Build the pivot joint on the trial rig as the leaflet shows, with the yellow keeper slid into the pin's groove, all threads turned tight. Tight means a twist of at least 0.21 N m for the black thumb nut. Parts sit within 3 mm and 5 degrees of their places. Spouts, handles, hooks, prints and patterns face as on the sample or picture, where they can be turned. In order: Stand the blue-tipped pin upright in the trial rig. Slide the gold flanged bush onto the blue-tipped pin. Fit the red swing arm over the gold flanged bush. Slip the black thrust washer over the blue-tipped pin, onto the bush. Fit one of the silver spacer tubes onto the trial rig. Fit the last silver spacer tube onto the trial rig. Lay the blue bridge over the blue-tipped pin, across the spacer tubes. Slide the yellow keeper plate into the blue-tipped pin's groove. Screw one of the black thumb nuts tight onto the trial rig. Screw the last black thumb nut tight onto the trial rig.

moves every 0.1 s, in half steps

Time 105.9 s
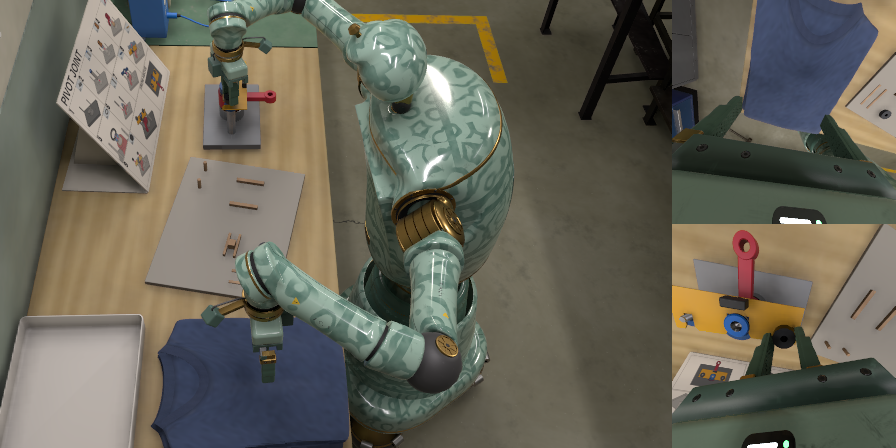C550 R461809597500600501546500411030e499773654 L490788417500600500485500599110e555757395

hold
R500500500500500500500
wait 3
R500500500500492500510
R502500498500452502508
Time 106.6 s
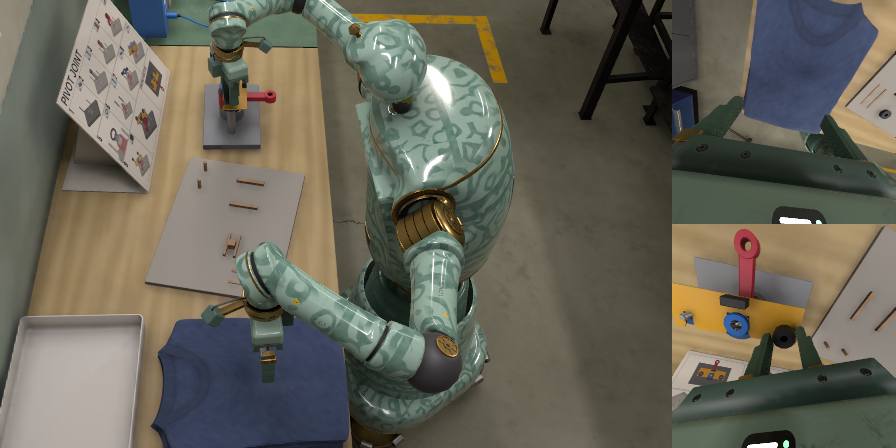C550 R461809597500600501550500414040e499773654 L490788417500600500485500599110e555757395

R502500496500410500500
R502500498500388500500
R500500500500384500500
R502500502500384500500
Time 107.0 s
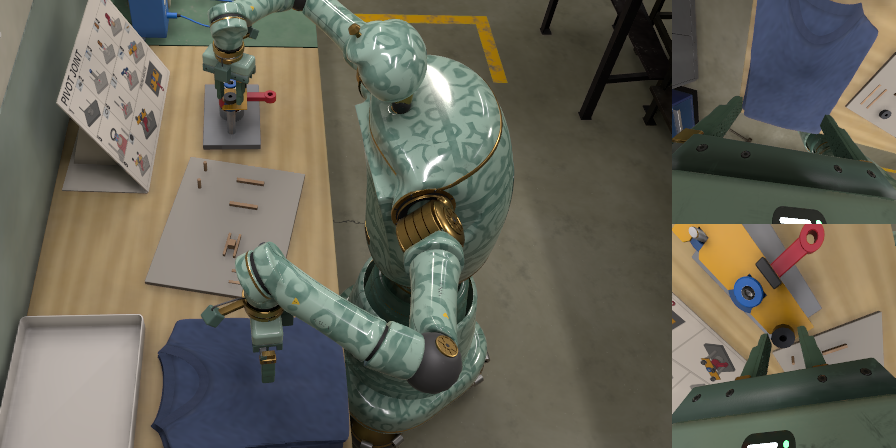C550 R461809597500600500597500475038e500771655 L490788417500600500485500599110e555757395

R502498500502384500500
R500498500502384500500
R500498500502384500500
R500498502500384500500
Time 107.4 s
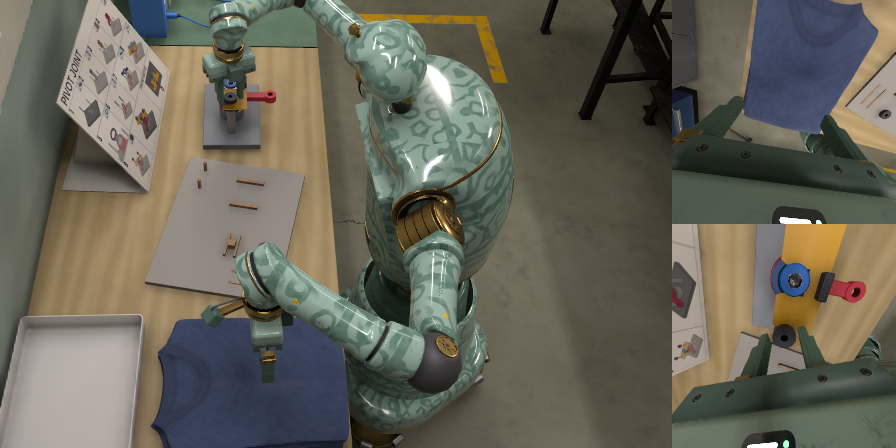C550 R461809597500600500583500555038e500769655 L490788417500600500485500599110e555757395

R502498500500384500500
R502500500502384500500
R500500500502384500500
R500498500502384498500
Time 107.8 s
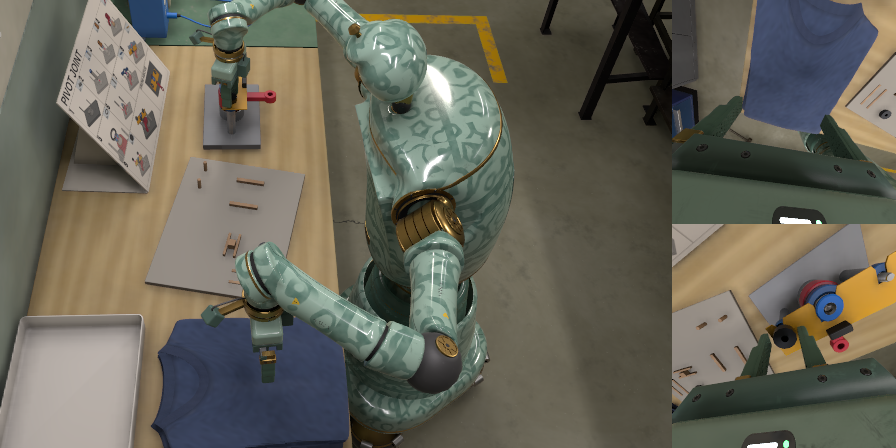C550 R461809597500600500514500599038e501767655 L490788417500600500485500599110e555757395

R502498500500384498500
R502498500500384500500
R500498502500384500500e506486504
R500500502502384500500
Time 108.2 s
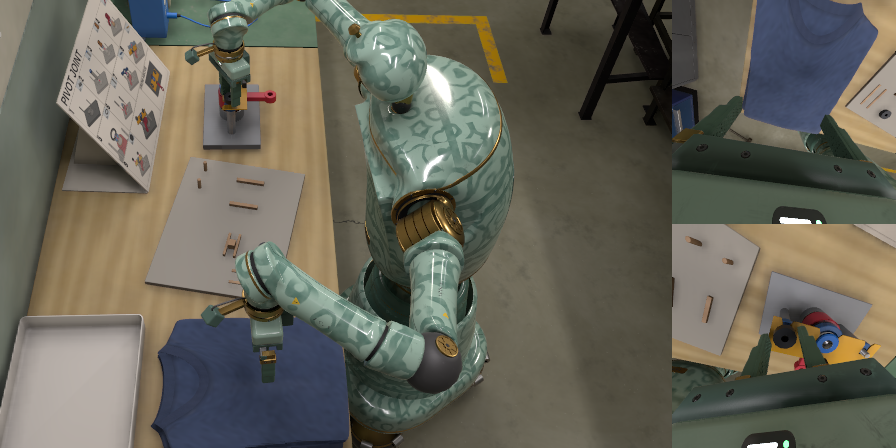C550 R461809597500600500436500577038e501765655 L490788417500600500485500599110e555757395

R500500500502384500500
R502498500502384500500
R502498500500386498500
R500498500500384498500
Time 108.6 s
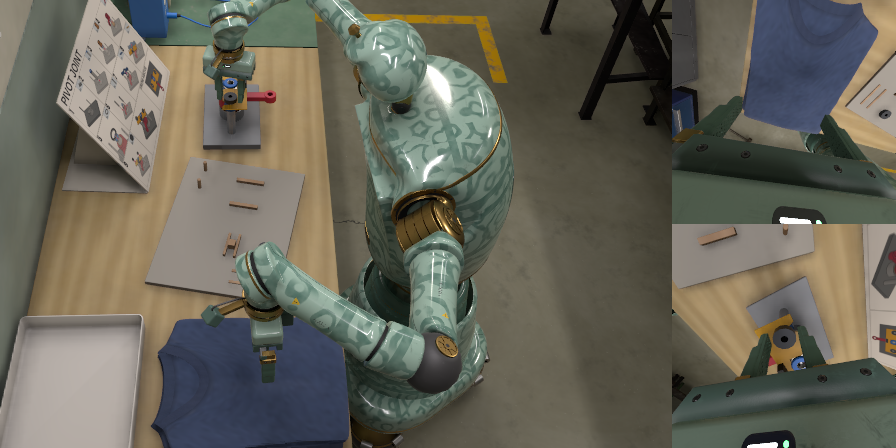C550 R461809597500600500400500504038e502763655 L490788417500600500485500599110e555757395

R500500500502384500500
R502500502502384500500
R502498502502384498500
R500498500500384498500
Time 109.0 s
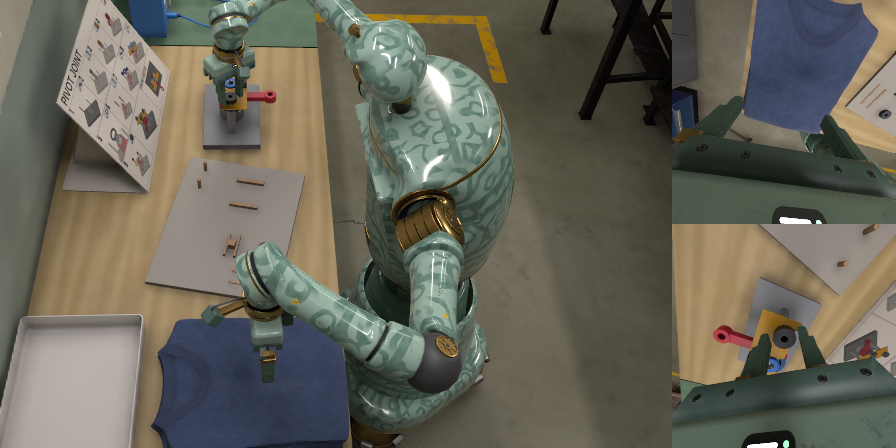C550 R462809597500600500430500428038e502761655 L490788417500600500485500599110e555757395

R500498500500384500500e502486502
R502500500502386500500
R502498500502392500462
R500500500502434498500
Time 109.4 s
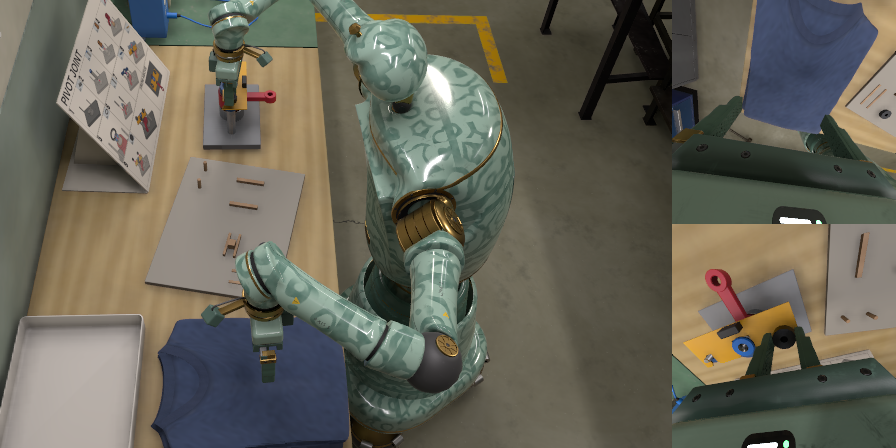C550 R462809597500600500501500400030e503759655 L490788417500600500485500599110e555757395

R500498500500488500500
R500498500500548500500
R500498500500590500500
R500500500498612502500
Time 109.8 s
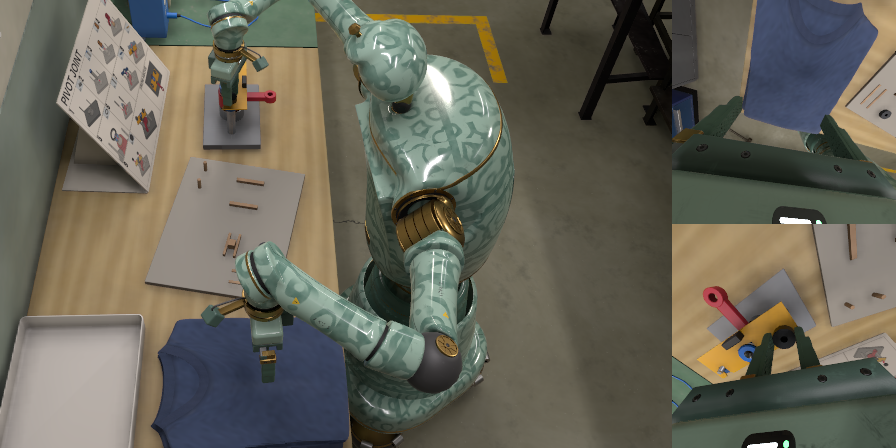C550 R462809597500600501462501408030e502760655 L490788417500600500485500599110e555757395

R500500500498616502500
R500500500498616502500
R500500500498616502500e502504504
R500500500498616504500
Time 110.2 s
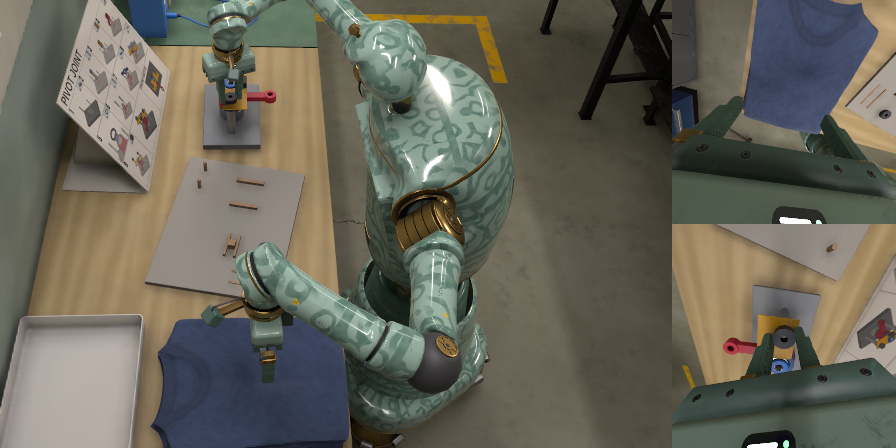C550 R462809597501600501406501467030e502761655 L490788417500600500485500599110e555757395

R500500500498614504500
R500500500498614504500
R500500500498616504500
R502500500498616506500
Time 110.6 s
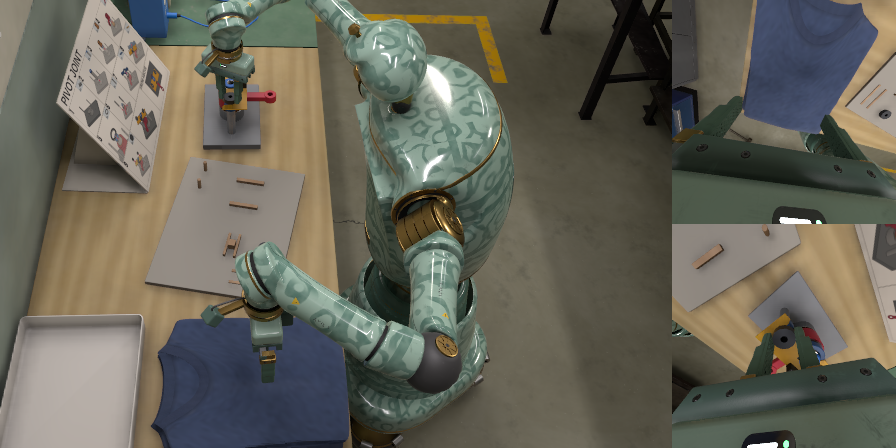C550 R461809597502600500412502547030e501763655 L490788417500600500485500599110e555757395

R502500500500616506500
R502500500500614504500
R502500500502616504500e500506502
R502500500502616504500
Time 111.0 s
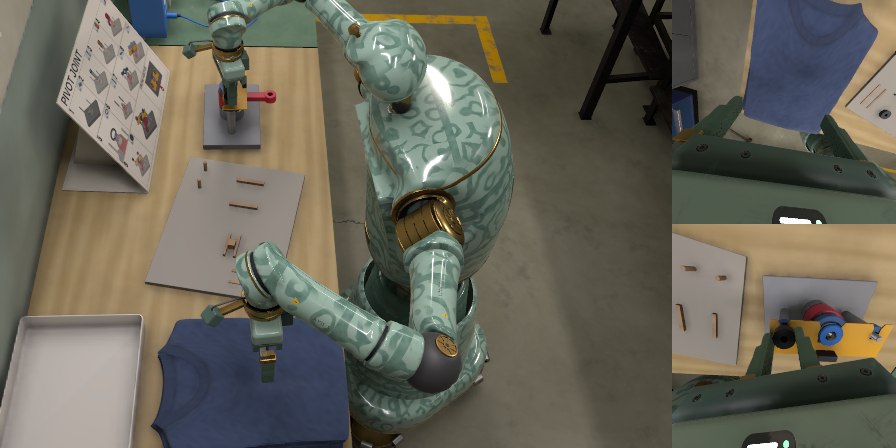C550 R461809597501600499466501594030e501765655 L490788417500600500485500599110e555757395

R502500498502616504500
R502500498502614502500
R502500498502614502500
R504500498502614502500e498506500
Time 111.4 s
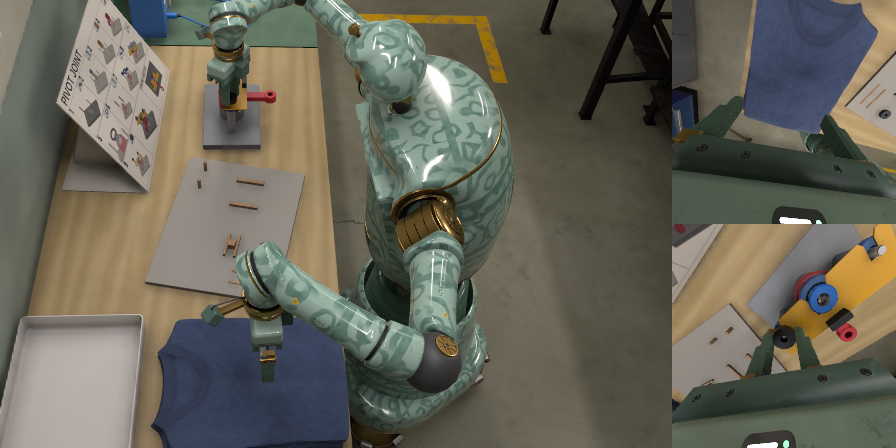C550 R461809597500600500555500583030e501768655 L490788418500600500485500599110e554757395

R504500498500616500500
R504500498500614500500
R502500496500614500500
R502500496498614500500
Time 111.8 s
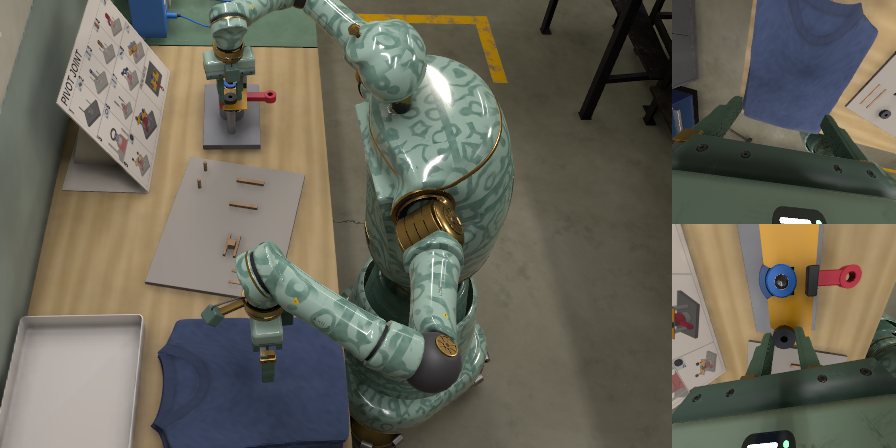C550 R461809597500600501599500515030e500769655 L490788418500600500485500599110e554757395

R502500496498616500500
R502500496498616500500e500510502
R502500496498614502500
R502500496498614502500
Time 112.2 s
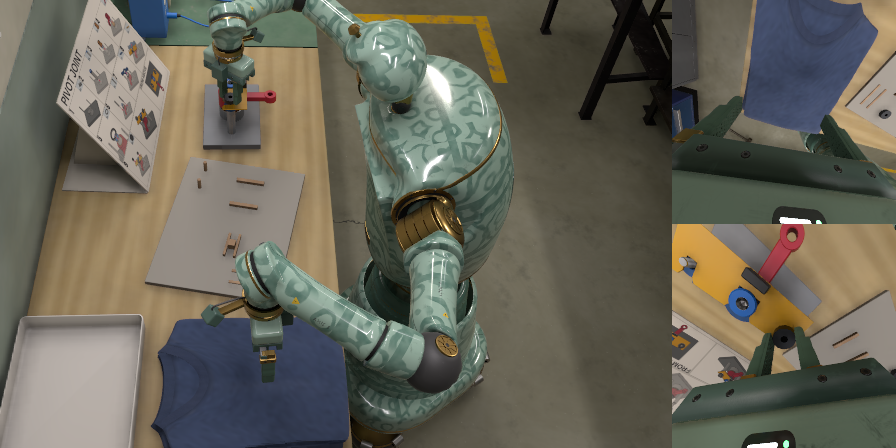C550 R461809597501600501578500437030e500772654 L490788418500600500485500599110e554757395

R502500496498608502500
R502500496498570502500
hold
hold
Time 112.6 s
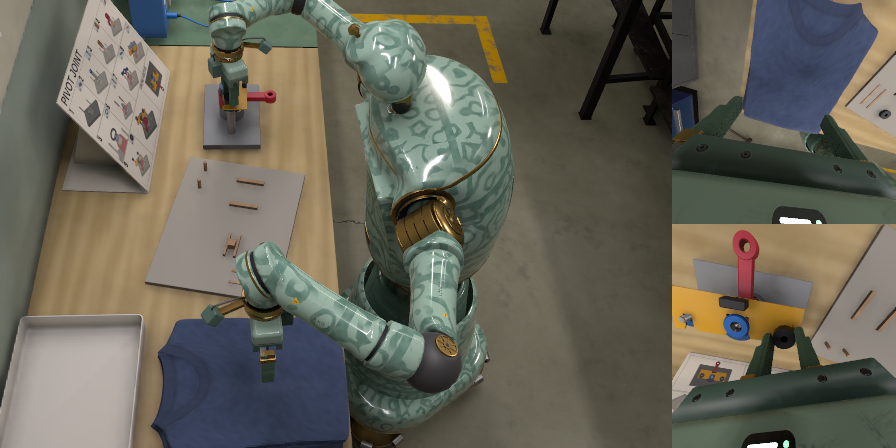C550 R461809597501600501546500411030e499774654 L490788417500600500485500599110e554757395

hold
R502498500500500500500
hold
hold
hold
R502498500500500500500
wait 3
R502500498498452502510
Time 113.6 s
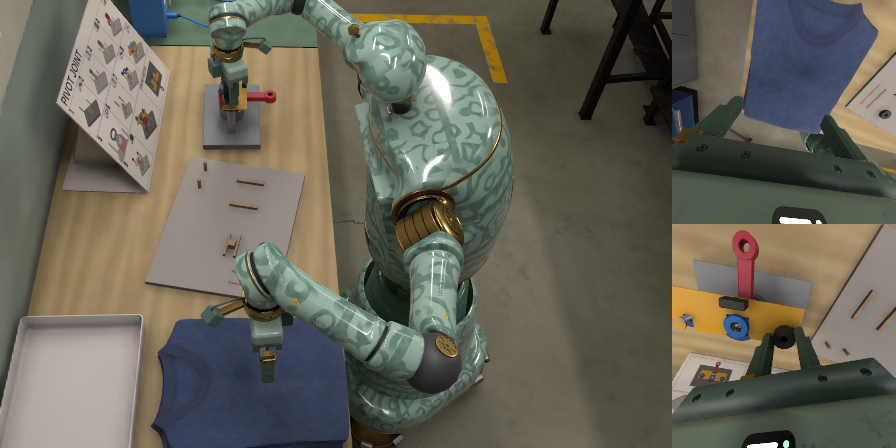C550 R461809597501600501548500412030e499774654 L490788417500600500485500599110e555757395

R502500496498404502509
R500500498500384500500
R500500500502384500500
R500500500502384500500
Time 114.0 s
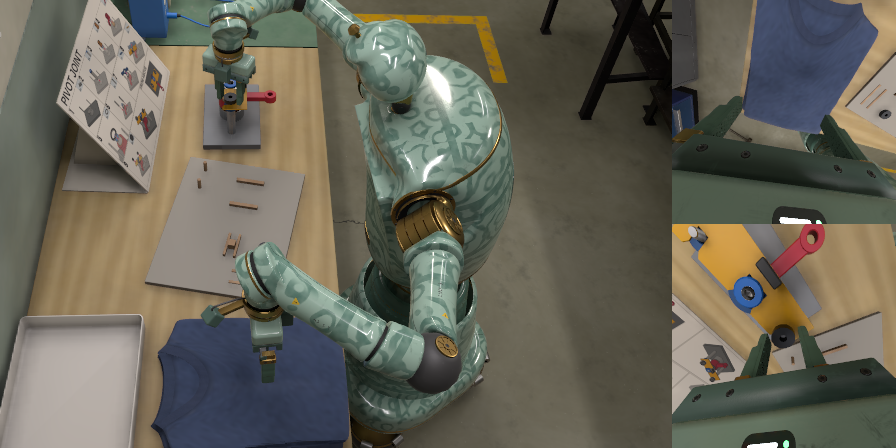C550 R461810597500600500597500476039e500772655 L490788417500600500485500599110e555757395

R502498500500384500500
R502498500500384500500
R500498500502384500500
R500500500502386500500
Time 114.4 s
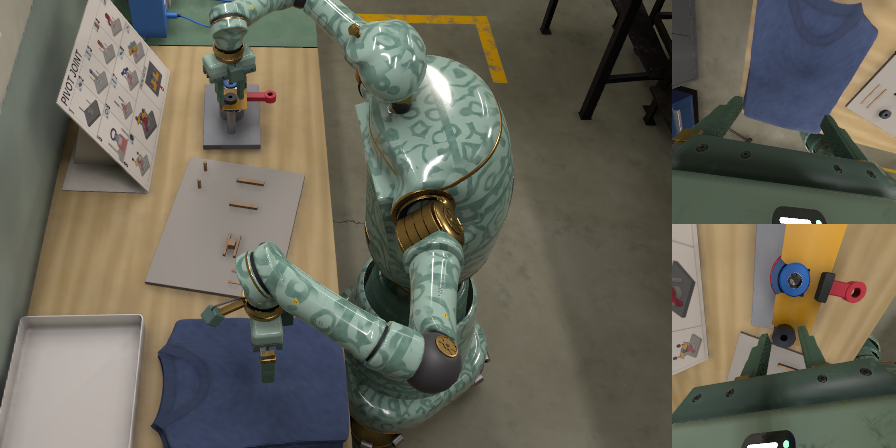C550 R461809597500600501583500556039e500769655 L490788417500600500485500599110e554757395

R500500500500386500500
R502498502500384500500
R502498502502384500500
R500498500502384500500
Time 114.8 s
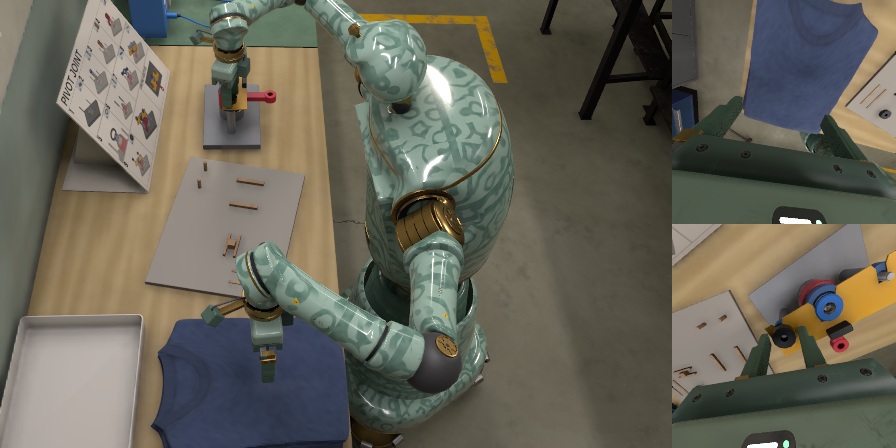C550 R461809597500600501515500599039e501767655 L490788417500600500485500599110e554757395

R500498500500384500500
R502498500500384500500
R502500502502384500500e504486502
R500500500502384500500
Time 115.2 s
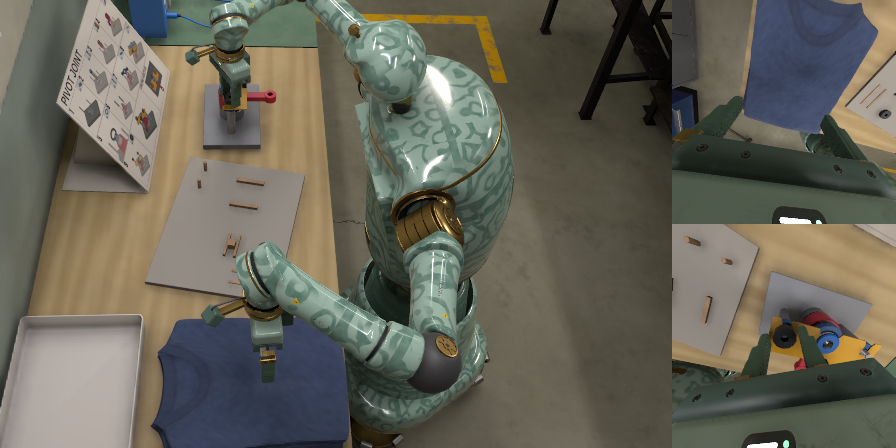C550 R462810597500600500436499577039e501765655 L490788417500600500485500599110e554757395

R500498500502384498500
R502498500502384498500
R502498500500384500500
R500500500500384500500
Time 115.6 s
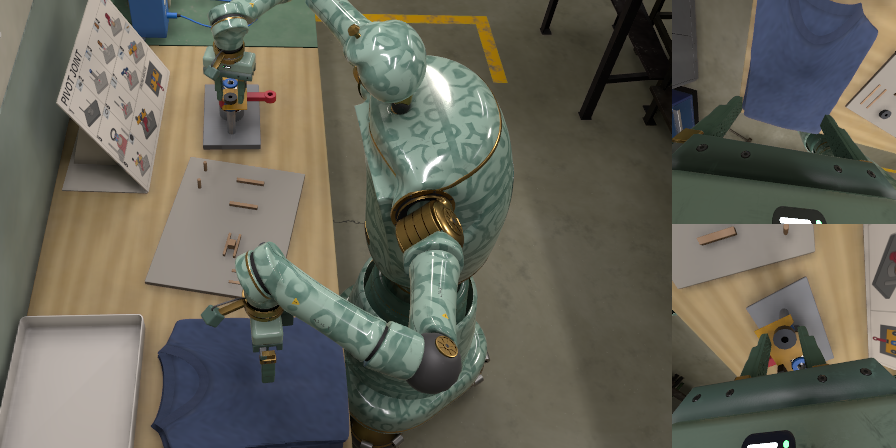C550 R462809597499600500400499504039e502763655 L490788417500600500485500599110e554757395

R500498502502384498500
R500498502502384498500
R502498500500384500500
R502500500500384500500e504486502
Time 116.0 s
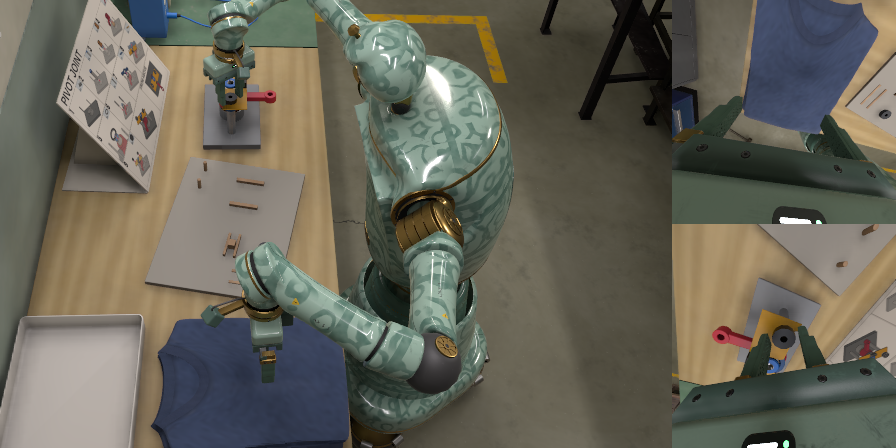C550 R462809597500600500430499428039e502762655 L490788417500600500485500599110e554757395

R500500500502384500500
R500498500502386498500
R502500502502392498461
R500498502500434500500
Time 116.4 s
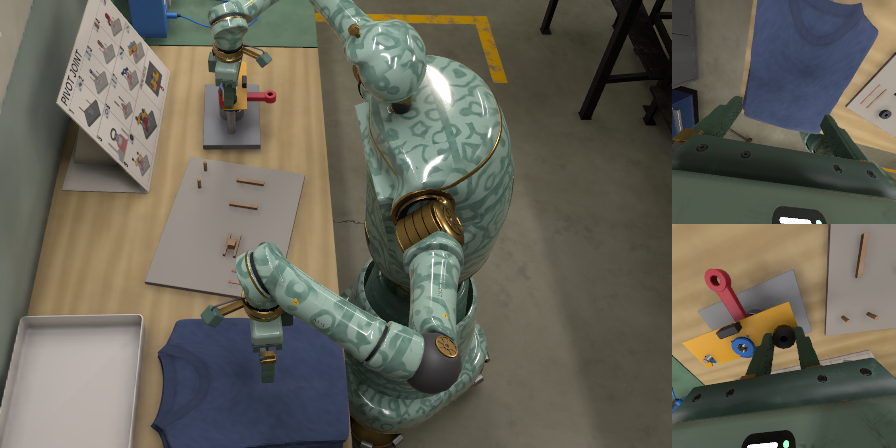C550 R461809597500600500501500400030e503760655 L490788417500600500485500599110e554757395

R502498500500488500500
R502498500500548500500
R502498500500590502500
R502500500500612502500
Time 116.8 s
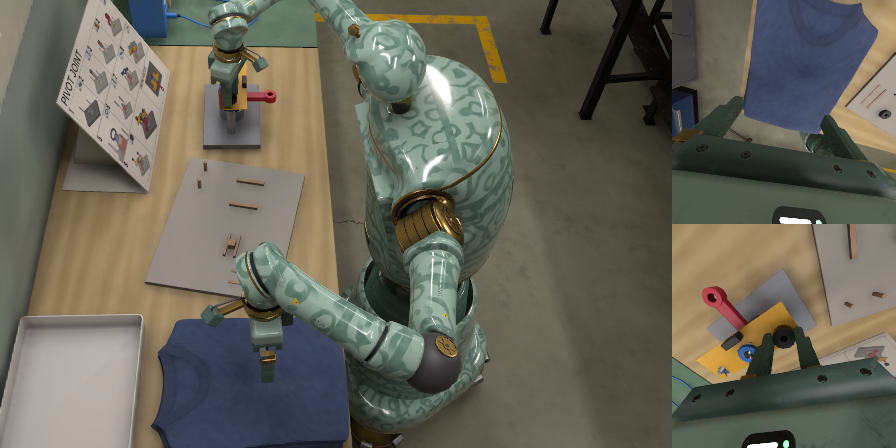C550 R461809597500600500462500408030e502760655 L490788417500600500485500599110e554757395

R502500500498616502500
R502500500498616502500
R502500500498616502500e500502500
R502500498498614504500
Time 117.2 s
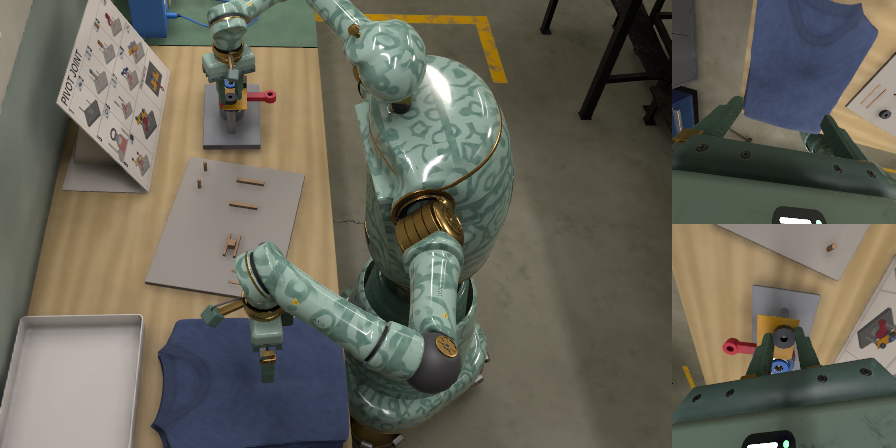C550 R461810597501600500406501467030e502762655 L490788417500600500485500599110e555757395

R502500498498614504500
R502500498498616504500
R502500498498616504500
R502500498500614504500
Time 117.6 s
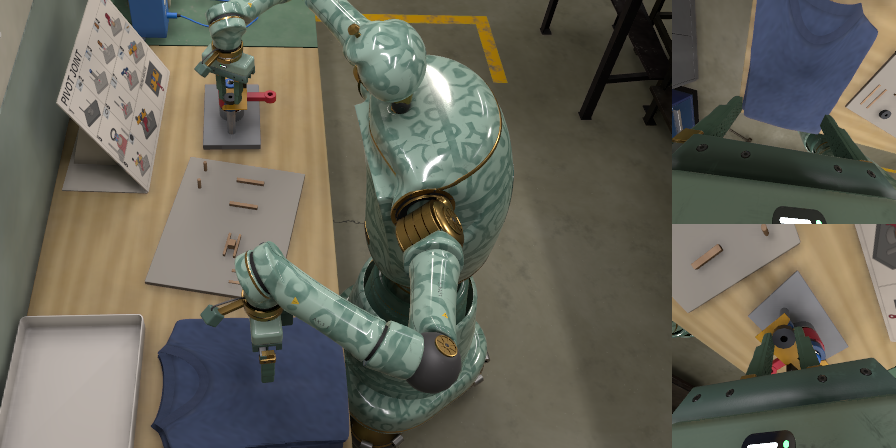C550 R461810597502600500412502547030e501763655 L490788417500600500485500599110e554757395

R502500498500614504500
R502500498500616506500
R502500498500616506500
R502500498502614504500
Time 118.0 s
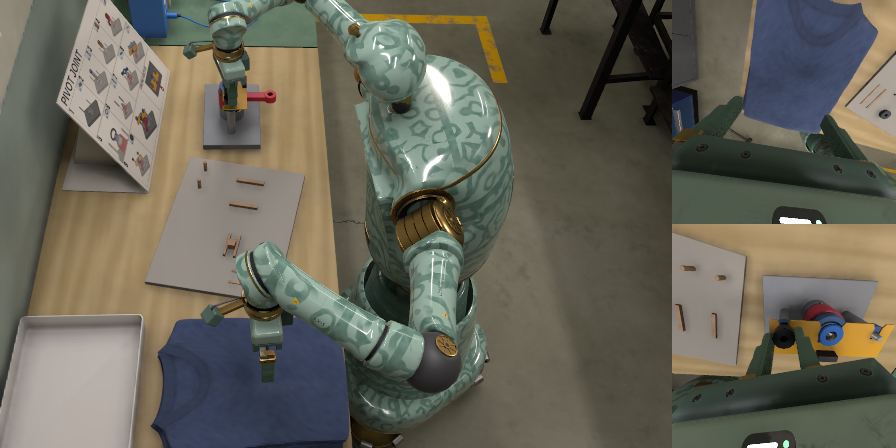C550 R461810597501600499466501594030e501766655 L490788418500600500485500599110e554757395

R502500498502614502500e498504500
R502500498502614502500
R502500498502616502500
R502500498502616502500
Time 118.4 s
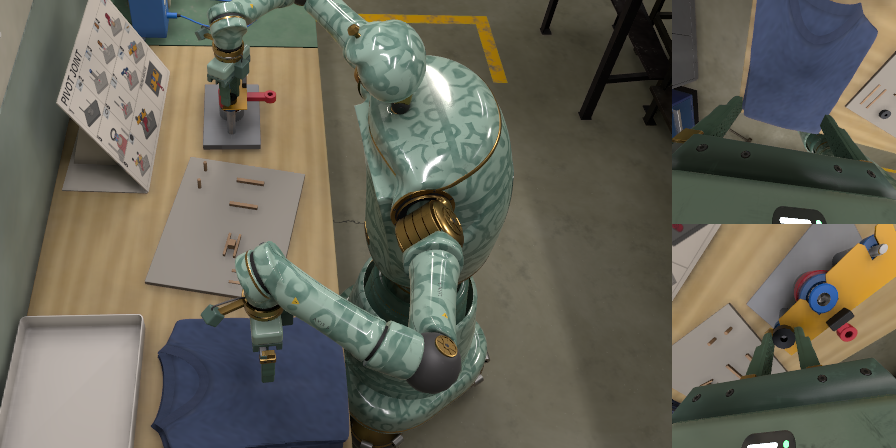C550 R461810597500600499555500583030e501768655 L490788418500600500485500599110e554757395

R502500498502616502500
R502500498500614502500
R502500498500614502500
R502500498500616500500e496506496
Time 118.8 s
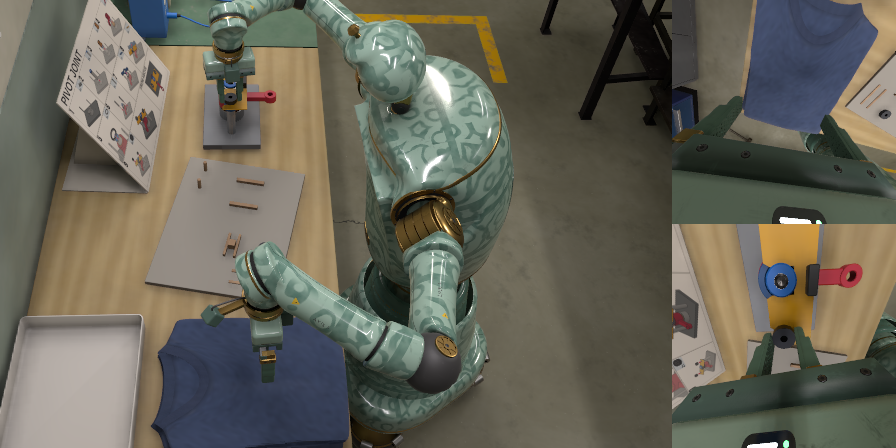C550 R461810597500600500599500515030e500770655 L490788417500600500485500599110e554757395

R502500498500616500500
R502500498500614500500
R502500498500614500500
R502500496500616502500
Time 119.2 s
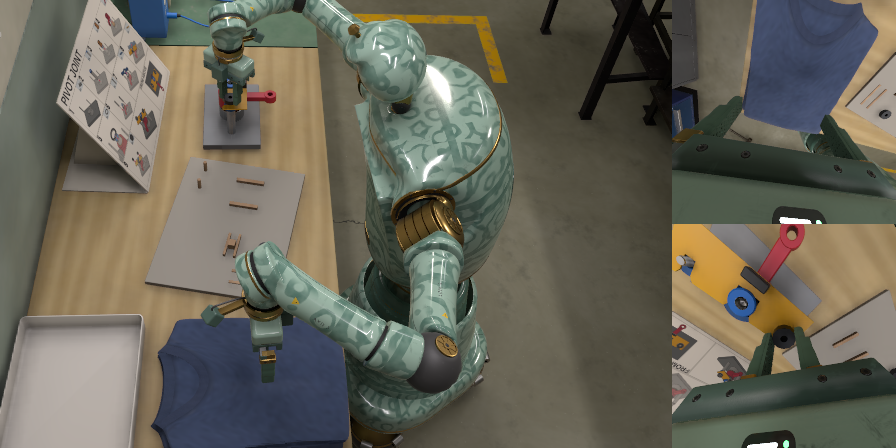C550 R461810597500600500578500437030e500772655 L490788417500600500485500599110e554757395

R502500496500608502500
R502500496500568502500
R502500498500526502500
hold
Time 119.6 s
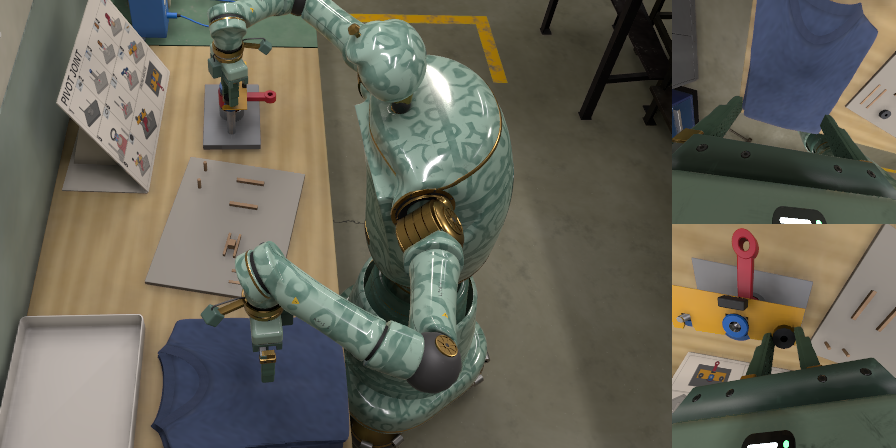C550 R461810597500600500546500411030e499774654 L490788417500600500485500599110e554757395

hold
R502498500500500500500
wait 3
R502500498500452502510
R502500496500406500509
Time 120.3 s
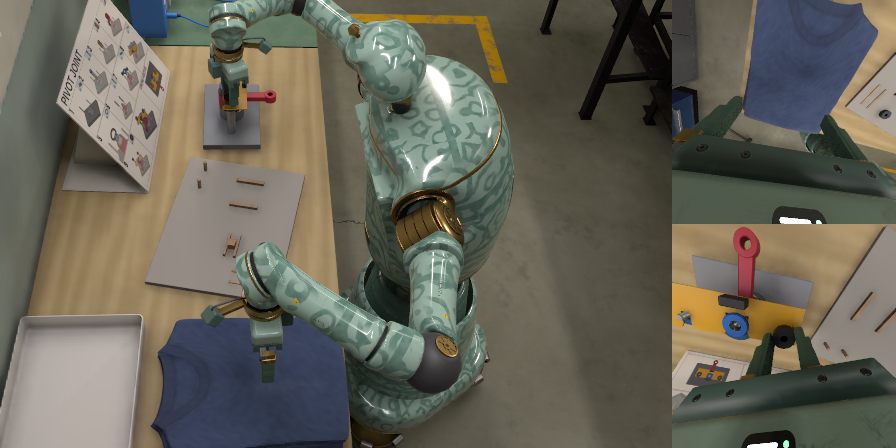C550 R461810597500600500548500412030e499774654 L490788417500600500485500599110e555757395

R502500498500384500500
R500500500500382500500
R500500500502384500500
R500498500502384500500
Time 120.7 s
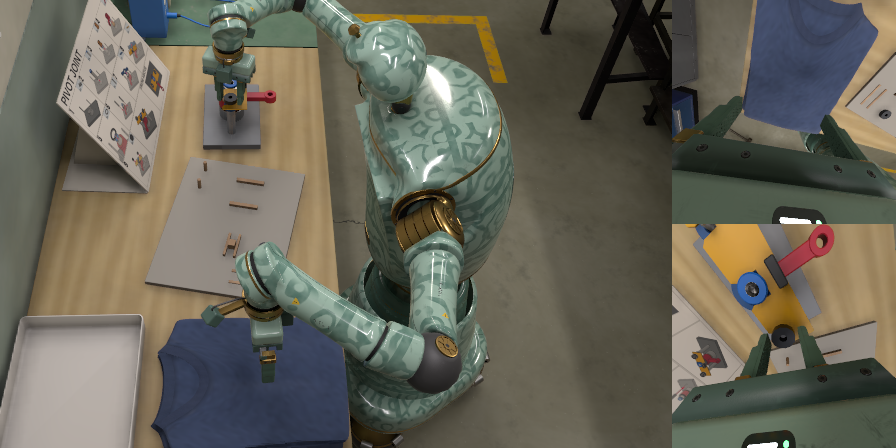C550 R461810597500600500599500486039e500772654 L490788417500600500485500599110e555757395

R502498500500384500500
R502498502500384500500
R502498502500384500500
R500498500500384500500
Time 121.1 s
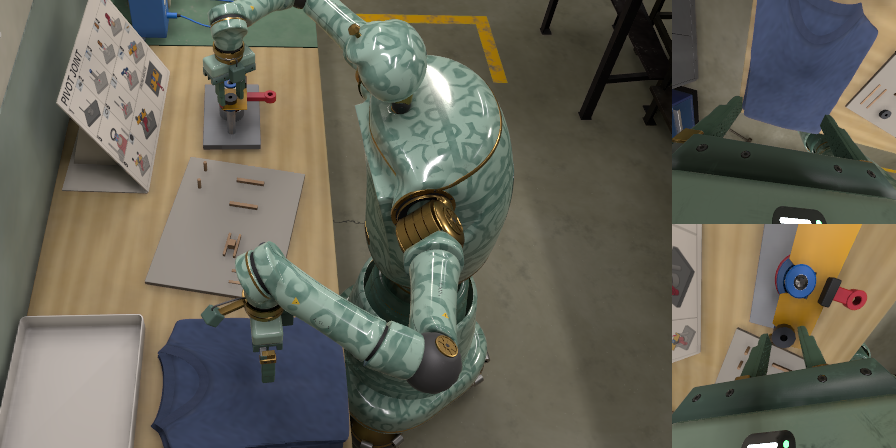C550 R462810597500600500577500564039e500769655 L490788417500600500485500599110e554757395

R500500500502386500500
R500500500502384500500
R500498500500384500500
R500498500500384500500
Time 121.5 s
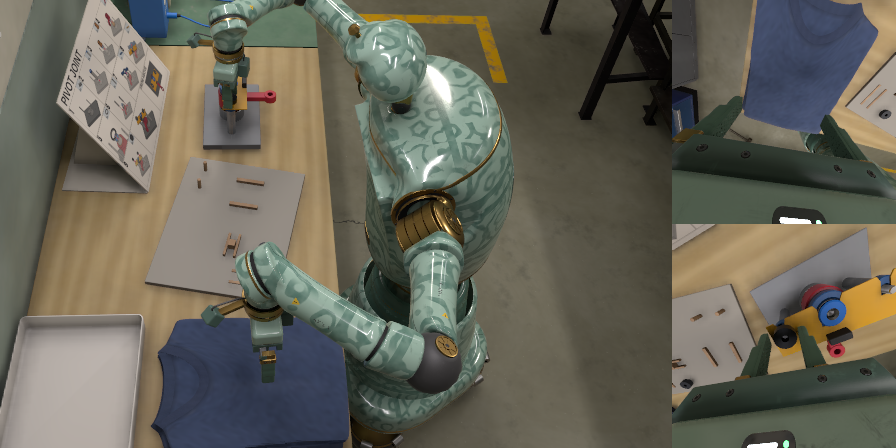C550 R461810597500600500504500600039e501767655 L490788417500600500485500599110e554757395

R502498502500384500500
R502498500502384500500
R500498500502384500500e504482502
R500500500502384500500
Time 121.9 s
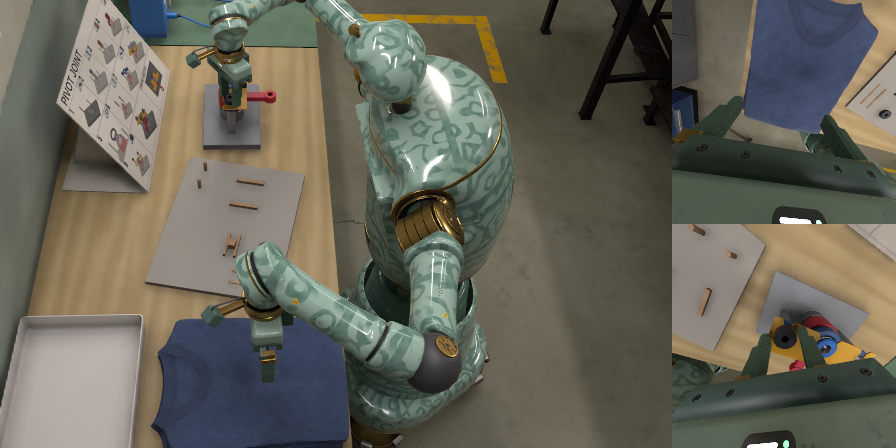C550 R461810597500600500429500570039e501765655 L490788417500600500485500599110e555757395

R500500502500384500500
R502500500500384498500
R502498500502384498500
R500498500502384500500
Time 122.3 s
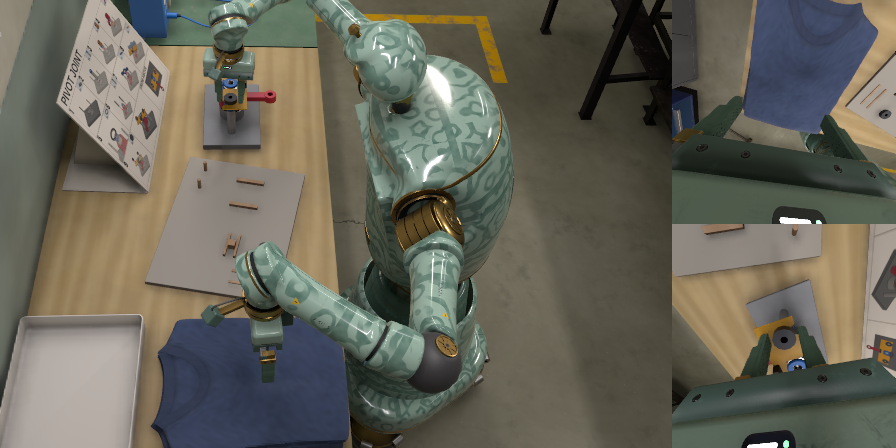C550 R461810597500600500400500494039e502763655 L490788417500600500485500599110e555757395

R500498500502384500500
R502500502502384498500
R502498500502384498500
R500498500500384498500
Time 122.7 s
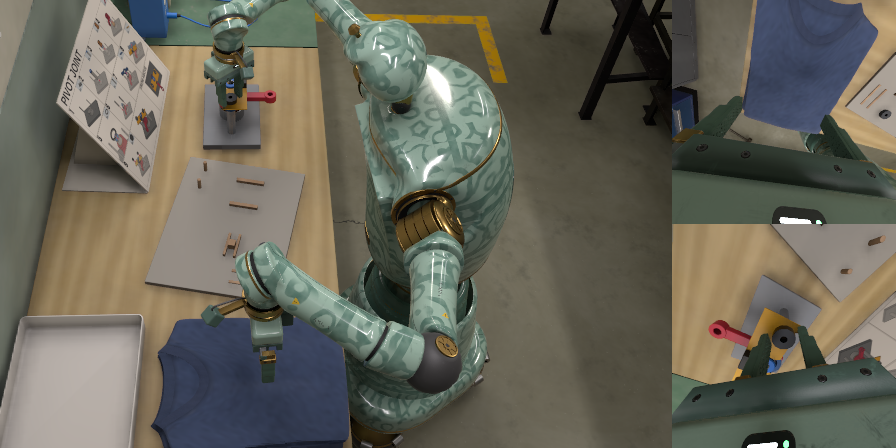C550 R461810597500600501438500422039e502761655 L490788417500600500485500599110e555757395

R500498500500384500500
R502500502500394500461
R502500502502434500500
R500498500500486500500
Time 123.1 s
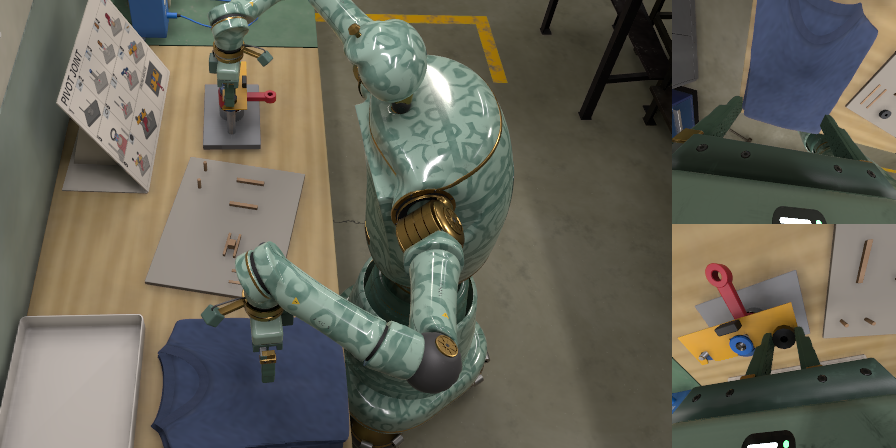C550 R462810597500600500503500400030e503761655 L490788417500600500485500599110e555757395

R500498500500548500500
R500498498500592500500e496498498
R500498498500612500500
R500498498498614502500
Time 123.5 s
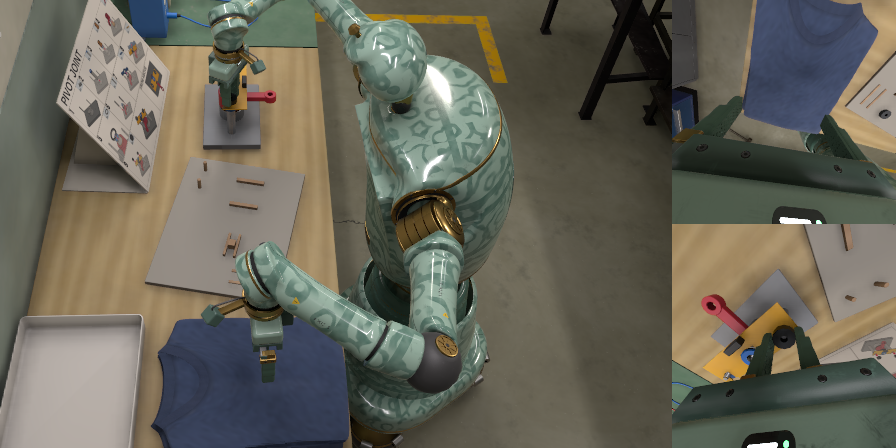C550 R462810597500600500452500412030e502761655 L490788418500600500485500599110e554757395

R500500500498616502500
R500500500498616502500
R500500498498616502500
R500500498498616504500
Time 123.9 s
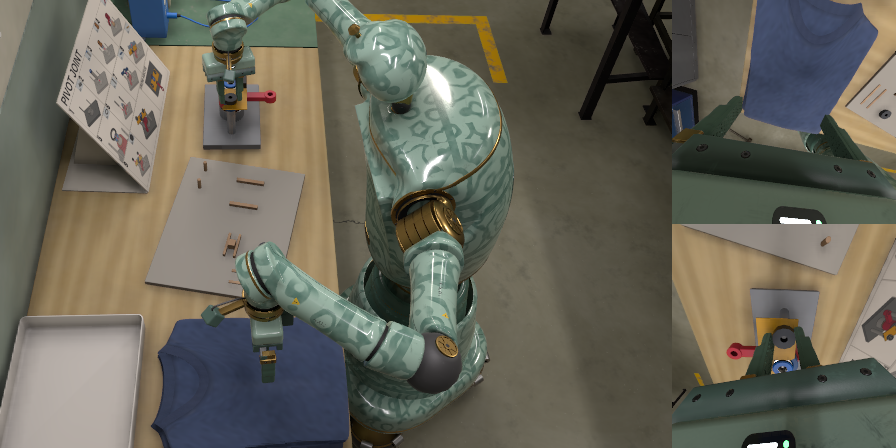C550 R461810597501600501403501477030e501763655 L490788417500600500485500599110e555757395

R500500498498614504500
R502500498498616504500e502504502
R502500498498616504500
R502500498500616504500
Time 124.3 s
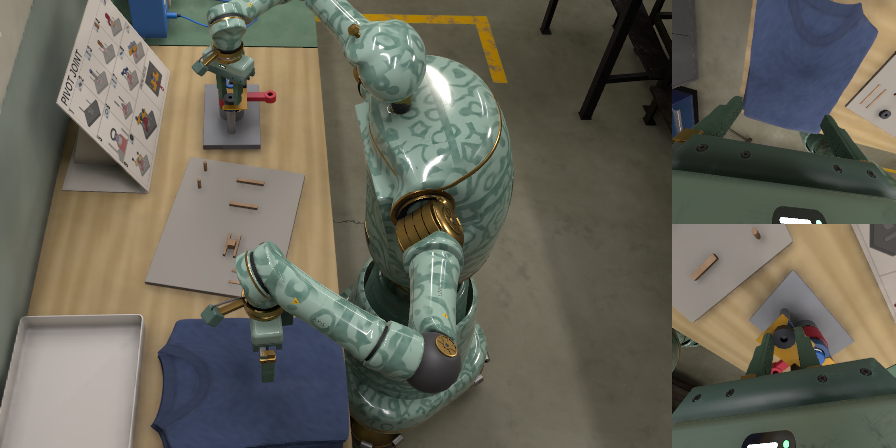C550 R461810597501600500418501557030e501764655 L490788418500600500485500599110e554757395

R502500498500614504500
R502500498500614504500
R502500498502614504500
R502500498502614502500
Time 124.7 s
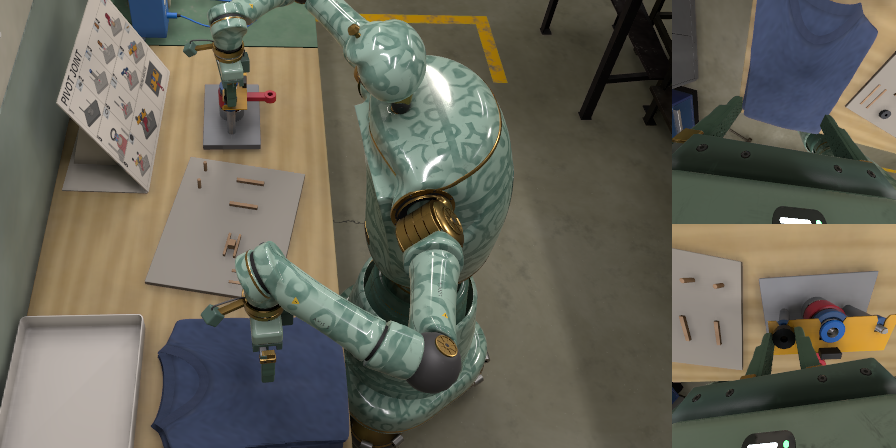C550 R461810597500600499485501599030e501767655 L490788418500600500485500599110e554757395

R502500498500616502500
R502500498500616500500
R502500498500616500500e496504496
R502500496500614500500
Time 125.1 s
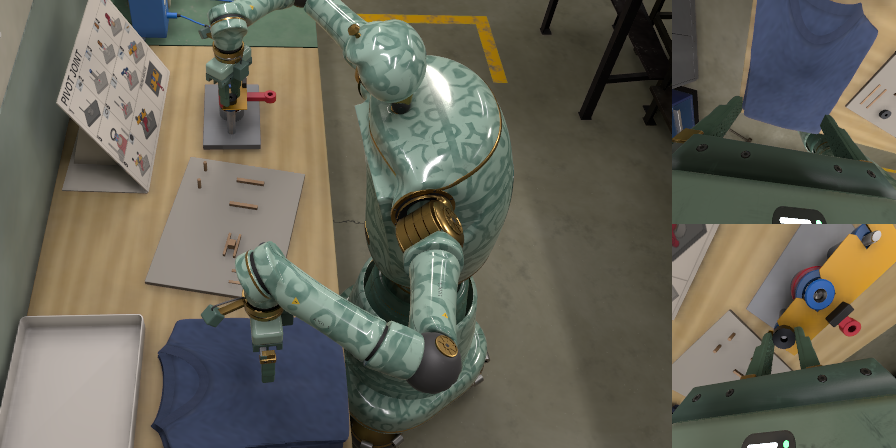C550 R461810597500600500564500577030e501769655 L490788417500600500485500599110e554757395

R502500496500614500500
R502500496498614502500
R502500496498614502500
R502500496498616502500
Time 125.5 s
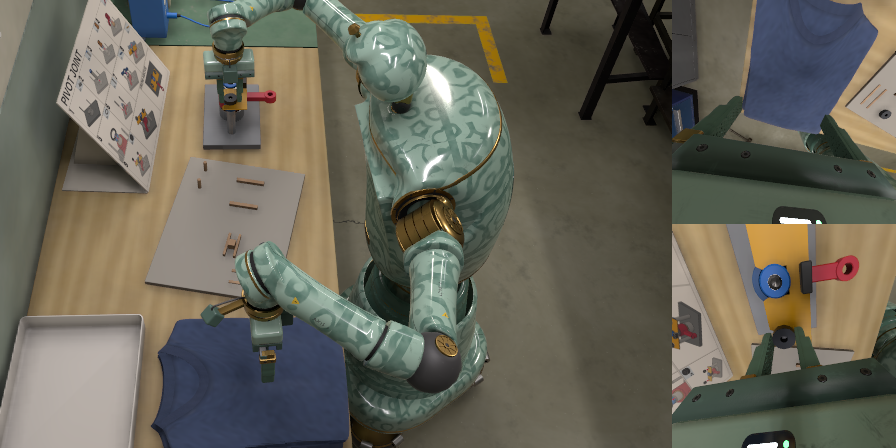C550 R461810597500600501600500505030e500771655 L490788418500600500485500599110e554757395

R502500496498616502500
R502500496498616502500
R502500496498616502500
R502500496498608502500e500508500
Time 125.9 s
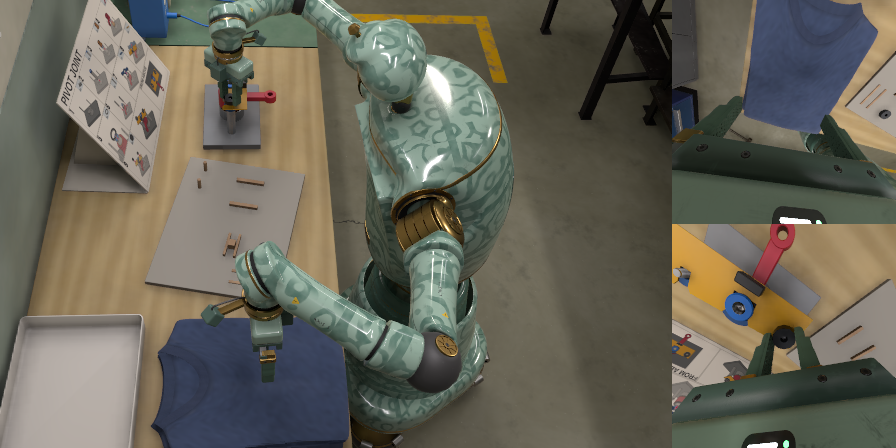C550 R461810597501600500572500431030e499774654 L490788418500600500485500599110e555757395

R502498500500468500500
hold
hold
hold
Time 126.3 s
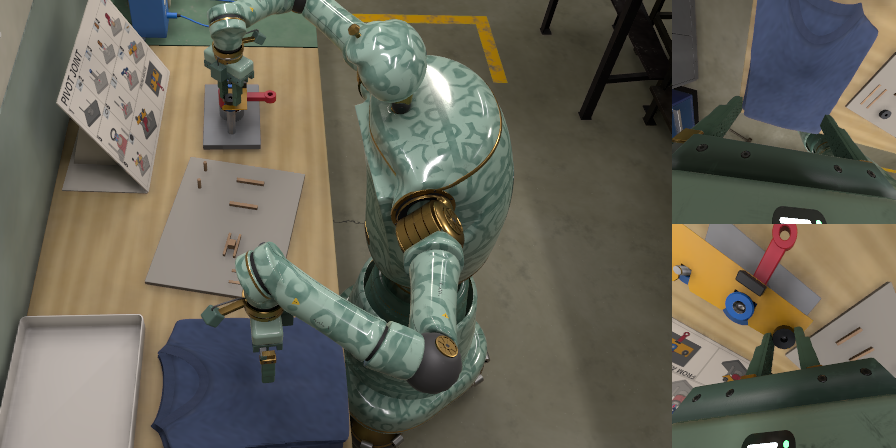C550 R461810597501600500580500440030e500773655 L490788417500600500485500599110e555757395

hold
R502498498500496500510
R502498498500496500509
hold
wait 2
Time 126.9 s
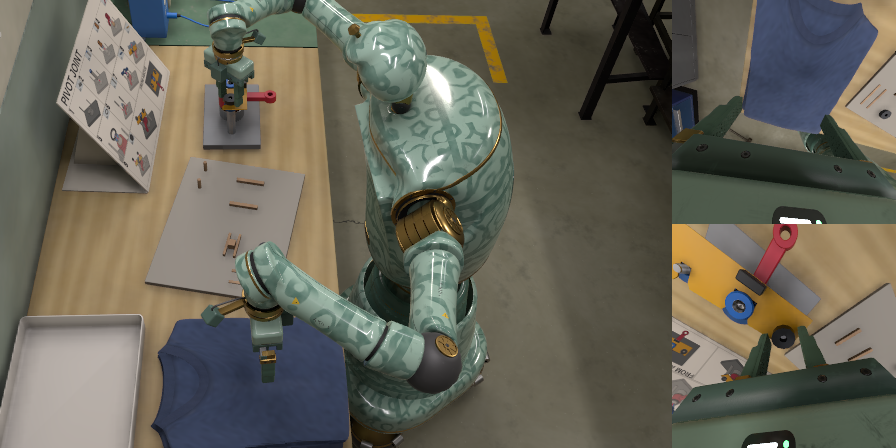C550 R461810597501600500581500441039e500773654 L490788417500600500485500599110e555757395

hold
R500494500
R502476500500498500500
R503464492500492500517
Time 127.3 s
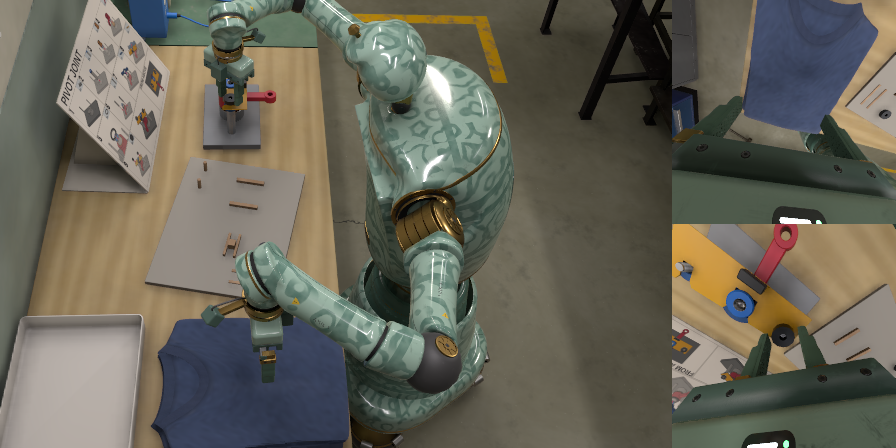C550 R461808597501600500581500442039e499772654 L490788417500600500485500599110e555757395

R508464475500484500500
R513472453500474500500
R521484426500464500500
R525494404500454500500
